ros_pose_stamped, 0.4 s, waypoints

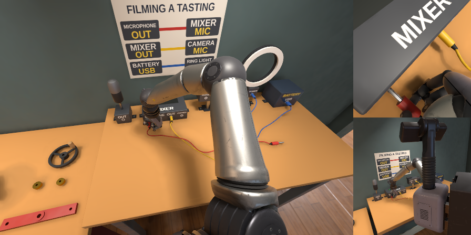R 545 -245 19, 42 45 -78, -42 -67 -61, 3, tips 15 28 90, 16 48 91, 5 38 53, -9 36 47. Base. Head -40 46. Camera 113 -54 550, 53 -45 -72, -64 -77 0
pose: {position: {x: 0.5453, y: -0.2445, z: 0.0187}, orientation: {x: -0.903, y: 0.277, z: -0.144, w: 0.295}}
gripper: {position: 0.0028}
thumb: {thumb_x: 0.0155, thumb_y: 0.0275, thumb_z: 0.0897}
index: {index_x: 0.0157, index_y: 0.0481, index_z: 0.0910}
middle: {middle_x: 0.0054, middle_y: 0.0377, middle_z: 0.0526}
ring: {ring_x: -0.0087, ring_y: 0.0358, ring_z: 0.0471}
base: {forward: 0.0000, left: 0.0000, turn_left: 0.000}
head: {pan: -0.699, tilt: 0.798}

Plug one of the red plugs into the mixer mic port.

pose: {position: {x: 0.5470, y: -0.2456, z: 0.0186}, orientation: {x: -0.903, y: 0.277, z: -0.144, w: 0.295}}
gripper: {position: 0.0000}
thumb: {thumb_x: 0.0182, thumb_y: 0.0458, thumb_z: 0.0796}
index: {index_x: 0.0194, index_y: 0.0303, index_z: 0.0776}
middle: {middle_x: 0.0054, middle_y: 0.0377, middle_z: 0.0525}
ring: {ring_x: -0.0087, ring_y: 0.0358, ring_z: 0.0470}
